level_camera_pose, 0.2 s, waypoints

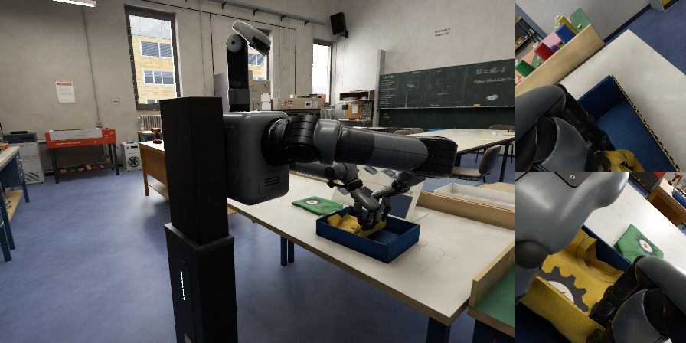R 458 415 1007, -2 100 0, -65 -1 76, 3, tips 14 30 123, 24 48 124, 6 50 126, -13 49 121. L 374 416 924, 0 100 1, -65 -1 76, 0, tips 13 -37 123, 24 -48 124, 6 -53 126, -13 -48 121. Base. Camera 1292, -1 22 98, 100 2 0
R614604502498600500435499576003t500500500i500500500m500500500r500500500 L593604481500600501435499576000t500500500i500500500m500500500r500500500 B500500500

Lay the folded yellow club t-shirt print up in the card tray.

R617608499499600500435499576000t508539481i498477487m500485491r501499500 L596608478500600501435499576000t510463480i498523487m500515492r500501500
